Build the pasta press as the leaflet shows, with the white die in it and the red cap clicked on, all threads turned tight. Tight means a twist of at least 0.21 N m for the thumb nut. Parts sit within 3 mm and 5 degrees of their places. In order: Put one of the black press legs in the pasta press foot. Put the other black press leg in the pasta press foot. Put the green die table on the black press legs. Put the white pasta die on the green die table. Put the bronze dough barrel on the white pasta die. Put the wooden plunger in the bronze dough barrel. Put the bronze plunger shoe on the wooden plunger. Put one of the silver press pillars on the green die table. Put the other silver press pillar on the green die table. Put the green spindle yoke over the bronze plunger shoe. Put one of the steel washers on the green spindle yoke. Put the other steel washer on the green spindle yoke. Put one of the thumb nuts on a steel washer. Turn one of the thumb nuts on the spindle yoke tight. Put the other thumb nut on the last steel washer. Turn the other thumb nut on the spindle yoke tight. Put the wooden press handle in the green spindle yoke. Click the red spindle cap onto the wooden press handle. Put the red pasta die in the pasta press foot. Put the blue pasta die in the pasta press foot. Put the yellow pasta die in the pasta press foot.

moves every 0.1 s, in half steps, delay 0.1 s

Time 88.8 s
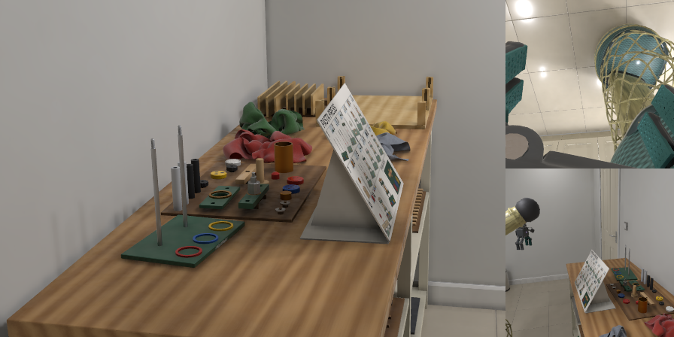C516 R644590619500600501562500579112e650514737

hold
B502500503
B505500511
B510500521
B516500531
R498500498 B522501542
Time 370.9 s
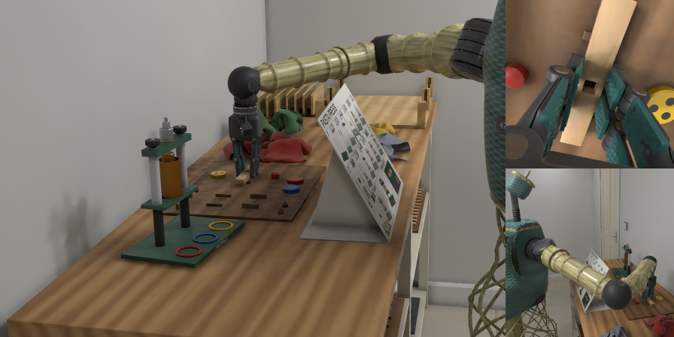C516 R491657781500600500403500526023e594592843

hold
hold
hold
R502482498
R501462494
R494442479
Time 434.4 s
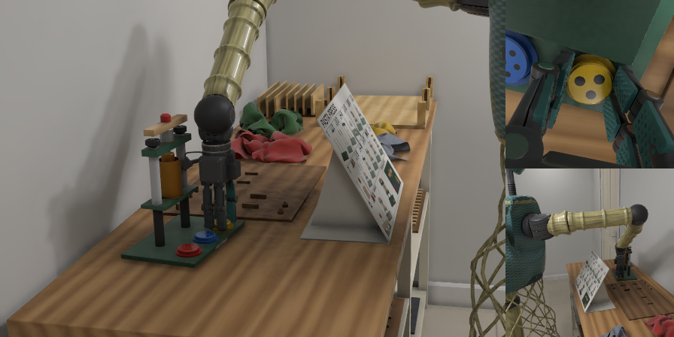C516 R475656687501600501538499592041e512527775

hold
R500498500
hold
hold
R500498500500500502510
R500498500500500502507
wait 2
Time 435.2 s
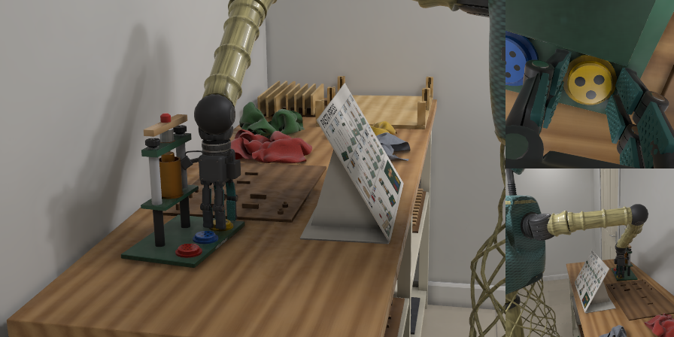C516 R475656687500600501538499592049e513527775

hold
R502498498
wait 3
R500476500
R502450498e511484516
R513426494e516474521
R526418489e519466523
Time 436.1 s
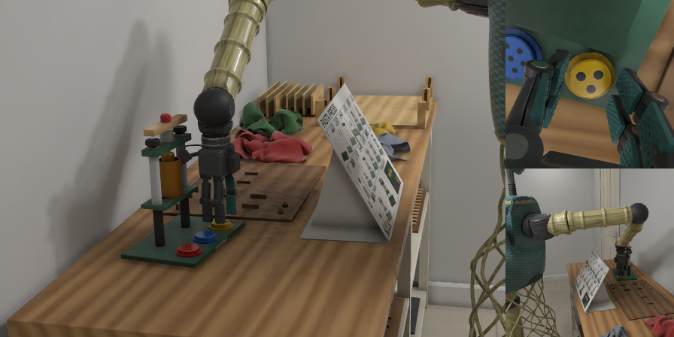C516 R476649686500600501538499592049e515523778

R541418480e518464521
R552424474500500498510e515468516
R558428473e512470508
R560430473502500500540e512466508
R560432471502500500534e509470502
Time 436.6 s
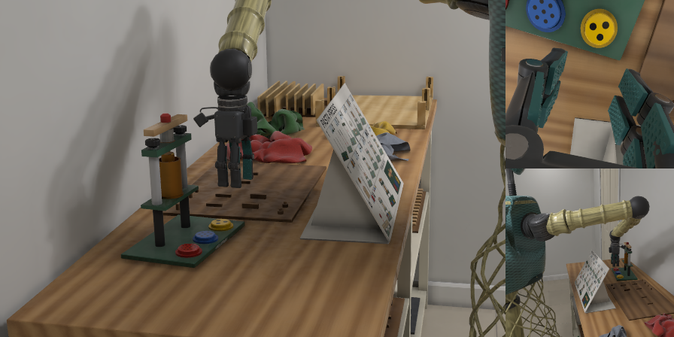C516 R488628681500600501538500592062e519514783

R556434473502500498540e509472502
R545446477500500498519e508474501
R534462484e506482501
R519482492e502494500
R506494497
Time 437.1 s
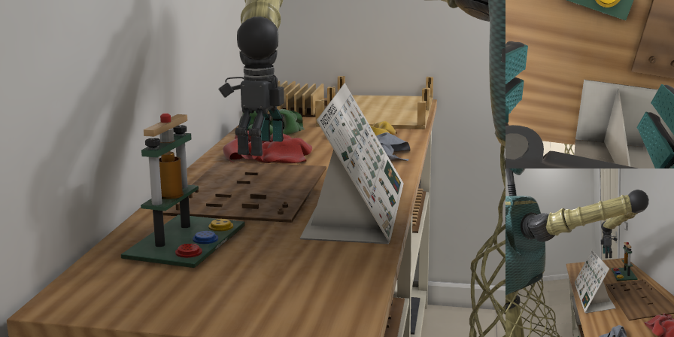C516 R500614676500600501538500592112e521508784

hold
hold
hold
hold
hold
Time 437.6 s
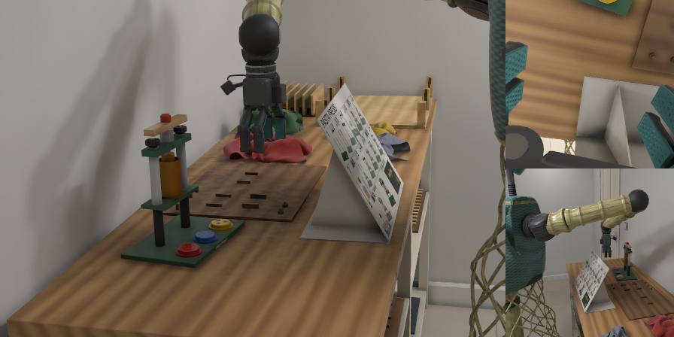C516 R501614676500600501538499592112e521508784

hold
hold
hold
hold
hold
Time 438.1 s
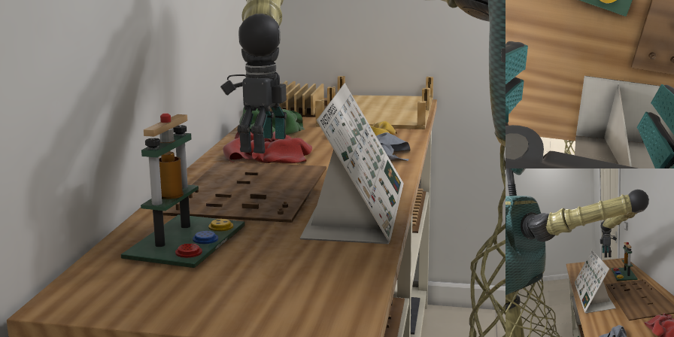C516 R501614676500600501538499592112e521508784

done
